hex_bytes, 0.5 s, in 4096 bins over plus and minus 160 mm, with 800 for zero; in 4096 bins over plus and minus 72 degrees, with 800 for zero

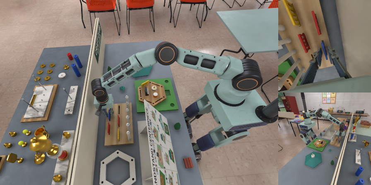R -210 844 430, -1 100 0, -100 -1 -8, 22. Base. Camera 1659, -2 82 58, 100 2 0

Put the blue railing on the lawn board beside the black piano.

8038007F9800800800FFF800800800
